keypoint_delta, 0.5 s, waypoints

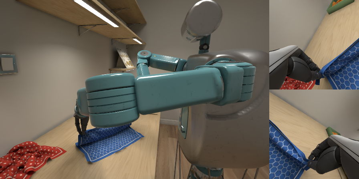R -26 338 759, -5 100 5, -70 -7 72, 0, tips 16 42 123, 21 56 124, 4 58 124. L -243 334 574, -4 100 5, 67 7 -74, 0, tips 15 -39 125, 20 -50 125, 4 -48 125. Base. Camera 1220, 0 22 98, 100 -1 0

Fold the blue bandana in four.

R510514489510499487510501487t501507498i499494498m500499500 L509517490510498486510501487t502482494i499510496m500503499 B500500500
